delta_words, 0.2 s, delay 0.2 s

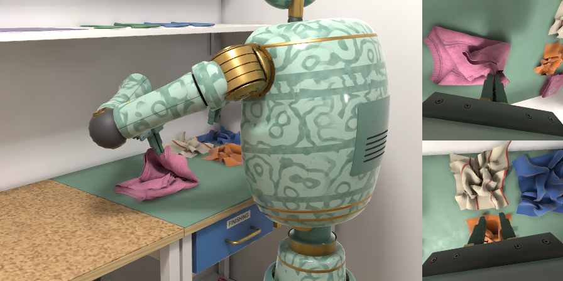R 9 389 1875, -18 98 11, 48 0 88, 30. L -157 397 1473, 27 92 30, 63 -40 66, 3. Base. Camera 1312, 0 24 97, 100 0 0

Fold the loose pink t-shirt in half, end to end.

R right 0 L left 22 down 22 near 23 tipaway 2 tipright 2 open 2
